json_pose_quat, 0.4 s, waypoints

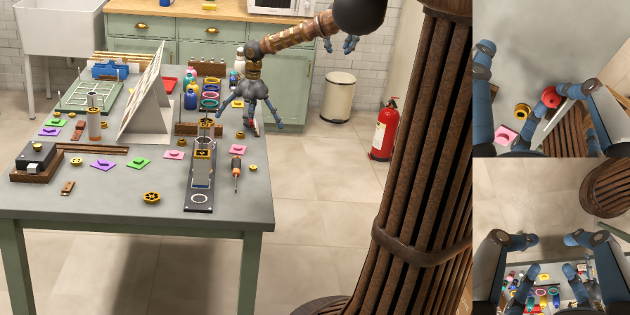R 604 -346 307, 0 0 -100, 0 100 0, 69, tips 0 -45 179, 44 0 179, 0 44 179, -44 0 179. L 700 2 34, 0 0 -100, 60 -80 0, 32, tips 0 26 178, 126 0 172, -1 -25 178, -126 0 173. Base. Camera -680 1238 872, 67 -57 -48, -62 -78 6
{"right": {"position": [0.604, -0.346, 0.307], "rotation": [0.001, 0.000, -1.000, 0.000], "gripper": 0.069, "thumb": [0.000, -0.045, 0.179], "index": [0.044, 0.000, 0.179], "middle": [0.000, 0.044, 0.179], "ring": [-0.044, 0.000, 0.179]}, "left": {"position": [0.700, 0.002, 0.034], "rotation": [0.002, 0.949, 0.314, 0.000], "gripper": 0.032, "thumb": [0.000, 0.026, 0.178], "index": [0.126, 0.000, 0.172], "middle": [-0.001, -0.025, 0.178], "ring": [-0.126, 0.000, 0.173]}, "base": [0.000, 0.000, 0.000]}

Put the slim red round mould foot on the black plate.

{"right": {"position": [0.603, -0.347, 0.307], "rotation": [0.000, 0.000, -1.000, 0.000], "middle": [0.000, 0.045, 0.179], "ring": [-0.045, 0.000, 0.179]}, "left": {"position": [0.677, 0.034, 0.112], "rotation": [0.000, 0.950, 0.311, -0.001], "gripper": 0.017, "thumb": [0.000, 0.013, 0.172], "index": [0.117, 0.000, 0.176], "middle": [0.000, -0.008, 0.168], "ring": [-0.122, 0.000, 0.175]}}
